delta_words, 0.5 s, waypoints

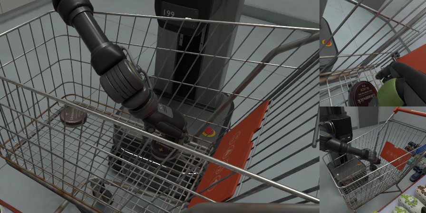R 61 547 548, 0 100 1, 99 0 12, 60, tips 16 -2 113, 17 99 109, 6 50 71, -12 46 64, -26 44 58. Camera 1017, 5 63 78, 100 -8 0

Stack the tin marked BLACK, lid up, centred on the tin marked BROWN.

R down 16 tipaway 0 close 9t500507500i500494502m500500499r500500499l500499500
